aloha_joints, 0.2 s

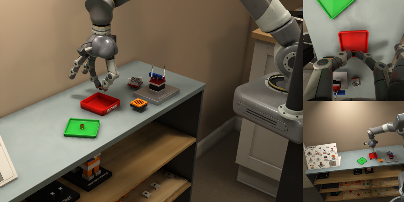R joints -36 36 15 84 -31 73 24, 488 442 91, 0 -1 -100, 99 15 0, 9, tips 0 -17 176, 30 109 169, 0 15 179, -30 109 169. Torso joints 663. Camera -645 1317 757, 64 -63 -45, -68 -73 6
[-0.620, 0.622, 0.265, 1.466, -0.534, 1.276, 0.422, 0.06, 0.000, -0.017, 0.176, 0.030, 0.109, 0.169, 0.000, 0.015, 0.179, -0.030, 0.109, 0.169, 0.663]

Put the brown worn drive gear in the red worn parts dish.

[-0.621, 0.638, 0.264, 1.482, -0.522, 1.226, 0.443, 0.00, 0.000, -0.013, 0.175, 0.030, 0.108, 0.169, 0.000, 0.009, 0.176, -0.030, 0.109, 0.168, 0.663]
